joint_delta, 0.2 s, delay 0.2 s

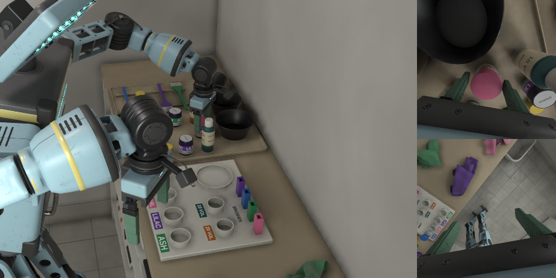R joints 8 120 26 102 -56 102 -132, 340 -439 442, 0 0 -100, -42 -91 0, 110. L joints 93 59 -100 80 88 -72 -6, 497 442 53, 0 1 -100, -47 -88 -1, 65. Torso joints 500. Base. Camera 369 -1248 1194, 7 81 -58, 100 -6 4

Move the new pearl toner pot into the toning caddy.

R499500500500500499500500 L499500500500500501500460 B500500500
